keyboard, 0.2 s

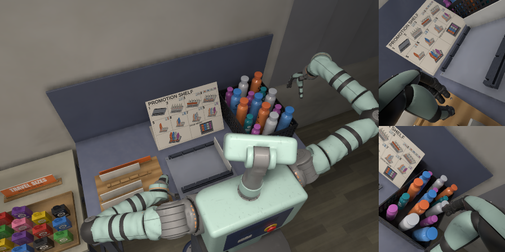R 476 912 913, 2 97 -25, -28 24 93, 81, tips 13 -10 103, 18 89 104, 3 90 105. L -126 1244 601, 0 100 7, 0 7 -100, 13, tips 12 -26 105, 20 -52 105, 5 -52 105. Base. Camera 1348, -1 79 62, 100 1 0

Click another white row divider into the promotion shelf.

L> a42 r1 s31 q10
